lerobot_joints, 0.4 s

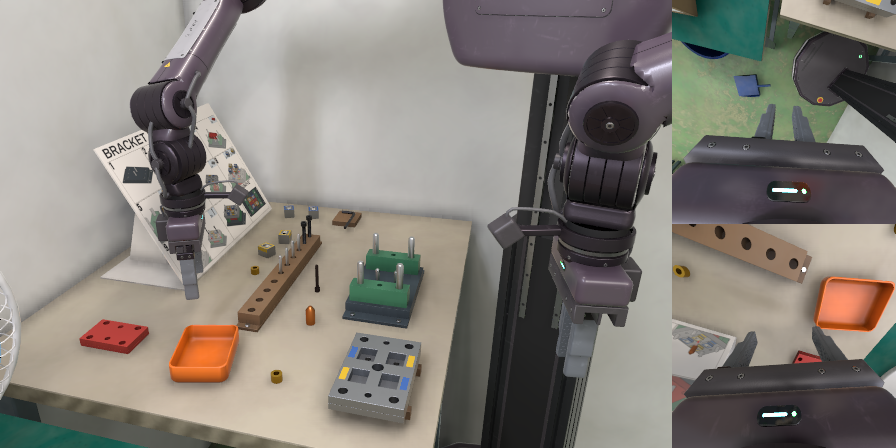R joints 36 78 -75 93 -52 -11 -37, 343 -446 82, -1 1 -100, 69 72 0, 80. L joints 87 38 -124 124 -60 -22 112, 299 138 163, 1 0 -100, -86 -50 0, 24. Torso joints 885. Camera 841 251 531, -72 -57 -39, -62 79 -1
{"right_j1.pos": 36.1, "right_j2.pos": 77.5, "right_j3.pos": -74.8, "right_j4.pos": 92.5, "right_j5.pos": -52.4, "right_j6.pos": -11.1, "right_j7.pos": -37.0, "right_grip.pos": 73, "left_j1.pos": 86.7, "left_j2.pos": 37.6, "left_j3.pos": -123.7, "left_j4.pos": 124.0, "left_j5.pos": -60.3, "left_j6.pos": -21.8, "left_j7.pos": 111.8, "left_grip.pos": 22, "t1.pos": 884.7}

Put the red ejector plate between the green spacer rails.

{"right_j1.pos": 45.2, "right_j2.pos": 63.2, "right_j3.pos": -74.4, "right_j4.pos": 64.5, "right_j5.pos": -59.0, "right_j6.pos": -6.1, "right_j7.pos": -31.9, "right_grip.pos": 73, "left_j1.pos": 86.6, "left_j2.pos": 37.6, "left_j3.pos": -123.8, "left_j4.pos": 124.0, "left_j5.pos": -60.2, "left_j6.pos": -21.9, "left_j7.pos": 111.6, "left_grip.pos": 22, "t1.pos": 885.7}
